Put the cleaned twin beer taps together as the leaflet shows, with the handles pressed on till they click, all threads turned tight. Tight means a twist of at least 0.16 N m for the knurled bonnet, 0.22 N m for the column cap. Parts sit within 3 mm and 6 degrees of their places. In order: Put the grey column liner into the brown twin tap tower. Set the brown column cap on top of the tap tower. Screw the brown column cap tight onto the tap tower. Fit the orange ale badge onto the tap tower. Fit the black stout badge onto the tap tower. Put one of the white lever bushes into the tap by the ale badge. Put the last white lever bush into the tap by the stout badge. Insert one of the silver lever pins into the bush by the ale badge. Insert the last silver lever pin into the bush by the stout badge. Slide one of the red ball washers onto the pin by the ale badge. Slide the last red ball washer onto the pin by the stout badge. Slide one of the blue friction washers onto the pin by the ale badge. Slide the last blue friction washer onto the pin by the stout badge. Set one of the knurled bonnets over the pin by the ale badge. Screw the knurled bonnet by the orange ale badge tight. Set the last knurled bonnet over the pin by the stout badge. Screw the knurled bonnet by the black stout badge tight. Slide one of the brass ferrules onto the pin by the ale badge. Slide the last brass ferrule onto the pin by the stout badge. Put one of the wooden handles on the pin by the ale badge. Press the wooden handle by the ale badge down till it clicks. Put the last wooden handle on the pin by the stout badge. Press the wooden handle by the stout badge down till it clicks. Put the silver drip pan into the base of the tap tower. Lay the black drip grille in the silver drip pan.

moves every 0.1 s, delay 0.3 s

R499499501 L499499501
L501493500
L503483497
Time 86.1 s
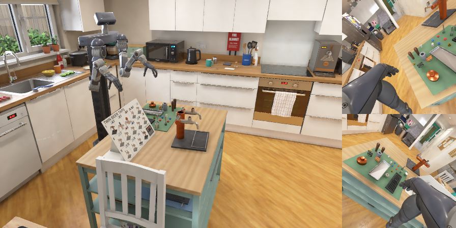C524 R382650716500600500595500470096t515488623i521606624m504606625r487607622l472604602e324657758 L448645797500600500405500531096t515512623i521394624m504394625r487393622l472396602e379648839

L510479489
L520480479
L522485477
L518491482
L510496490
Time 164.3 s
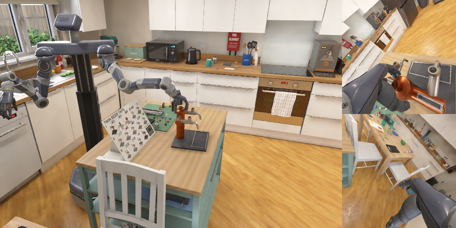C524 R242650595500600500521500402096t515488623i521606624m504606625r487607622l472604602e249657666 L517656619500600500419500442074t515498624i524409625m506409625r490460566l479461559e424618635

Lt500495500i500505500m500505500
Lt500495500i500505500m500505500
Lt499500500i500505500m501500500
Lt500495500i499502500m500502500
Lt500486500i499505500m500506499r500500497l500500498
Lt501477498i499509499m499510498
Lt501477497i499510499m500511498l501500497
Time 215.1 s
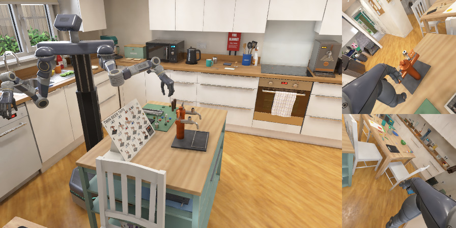C524 R242650595500600500521500402096t515488623i521606624m504606625r487607622l472604602e249657666 L493635643500600500418500557033t515477624i524429626m507430626r490460566l478461559e412603621

Le505525514
hold
hold
hold
B499500499
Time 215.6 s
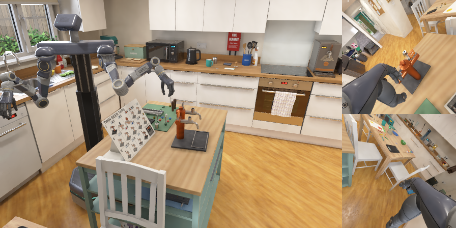C524 R242650595500600500521500402096t515488623i521606624m504606625r487607622l472604602e250657666 L493635643500600500418500557033t515477624i524429626m507430626r490460566l478461559e414618629

B496500497
B490501494
B484502491
B479503487
L499499504 B475503484
B470503481
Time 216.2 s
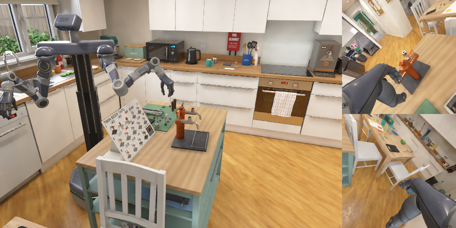C524 R241650598500600501519501402096t515488623i521606624m504606625r487607622l472604602e249657671 L492635643500600500419500558033t515477624i524429626m507430626r490460566l478461559e413618631

B465504478
B460505475
B455506472
B451506470
B448507467
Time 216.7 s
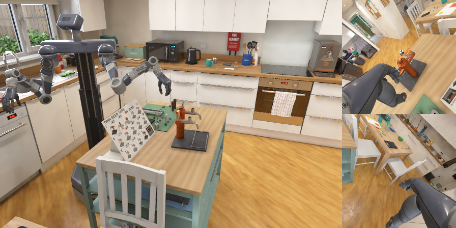C524 R233650621500600500512500401096t515488623i521606624m504606625r487607622l472604602e246657695 L486635648500600500423500564033t515477624i524429626m507430626r490460566l478461559e406618642

B445507465
B441508463
B438508461
B436509459
B434509458
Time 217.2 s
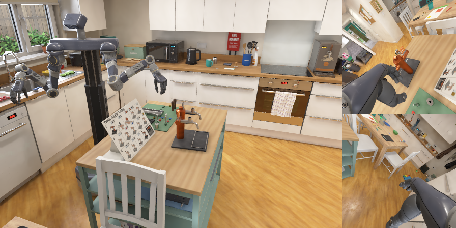C524 R223650663500600500500500400096t515488623i521606624m504606625r487607622l472604602e245657735 L477635657500600500432500573033t515477624i524429626m507430626r490460566l478461559e397618662

B432510457
B430510456
B429510456
B428510455
B428510455
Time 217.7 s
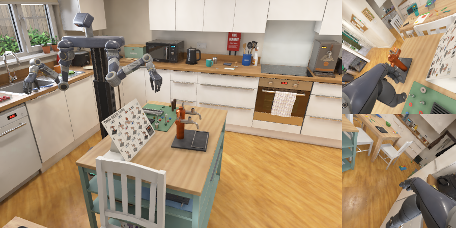C524 R217650717500600500483500401096t515488623i521606624m504606625r487607622l472604602e251657786 L468635670500600500445500583033t515477624i524429626m507430626r490460566l478461559e389618688

B429510455
B429510455
B430510455
B431510457
B433510458
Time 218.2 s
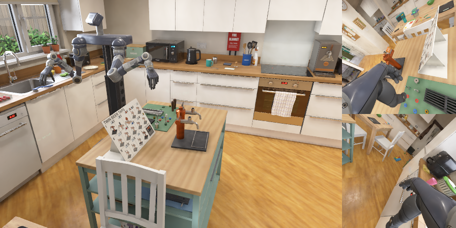C524 R222650776500600500467500406096t515488623i521606624m504606625r487607622l472604602e267657837 L460635686500600500460501592033t515477624i524429626m507430626r490460566l478461559e386618718

B435509459
B437508460
B440508462
B444508464
B447507467
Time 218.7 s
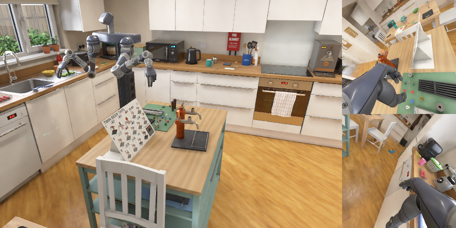C524 R235650830500600500451500413096t515488623i521606624m504606625r487607622l472604602e290657882 L456635702500600500476500597033t515477624i524429626m507430626r490460566l478461559e387618745

B450506469
B454506471
B459505474
B464504477
B468504480
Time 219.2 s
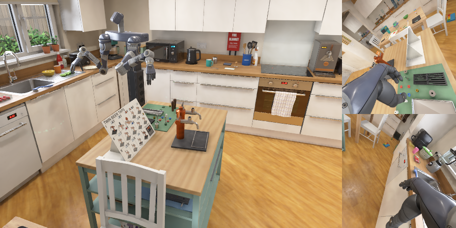C524 R252650870500600500440500420096t515488623i521606624m504606625r487607622l472604602e313657914 L454635715500600500489500599033t515477624i524429626m507430626r490460566l478461559e392618766

B473504483
B478503486
B483502489
B488501493
B494500496
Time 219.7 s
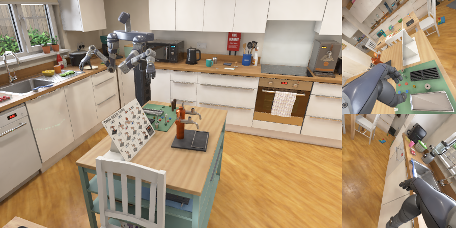C524 R266650894500600500434500425096t515488623i521606624m504606625r487607622l472604602e328657931 L454635722500600500497500600033t515477624i524429626m507430626r490460566l478461559e396618777

B498500499
B498502499
B495504497
B491506495
B488508494
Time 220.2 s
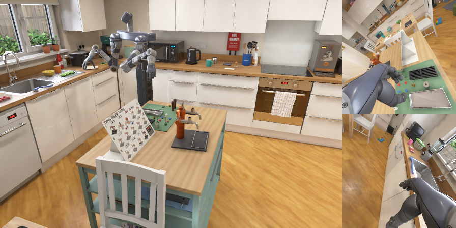C524 R269650899500600500433500426096t515488623i521606624m504606625r487607622l472604602e331657935 L454635724500600500499500600033t515477624i524429626m507430626r490460566l478461559e397618780

B486511493
B483513491
B480515489
B478517487
B476519486
